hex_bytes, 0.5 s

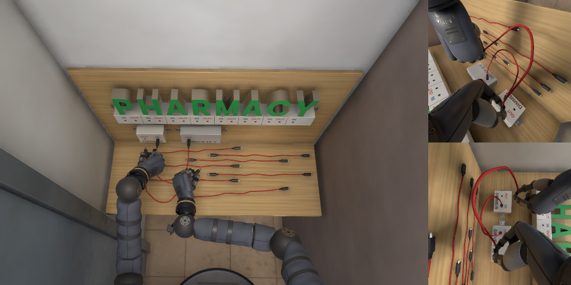R -72 1166 364, 49 57 67, -67 -24 70, 2, tips 14 33 124, 16 55 126, 7 45 63, -10 43 56, -22 42 51. L -232 1111 415, -39 49 78, -89 -41 -19, 1, tips 14 -34 124, 17 -56 126, 7 -45 63, -10 -43 56, -22 -42 51. Base. Camera 1287, 0 92 39, 100 0 0

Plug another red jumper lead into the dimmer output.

7EF8287FE7F17ED80CFFF8008008008008008008008008008008008008008008008B17DD8938C57D684CFFF800800800800800800800800800800800800800800800800800800
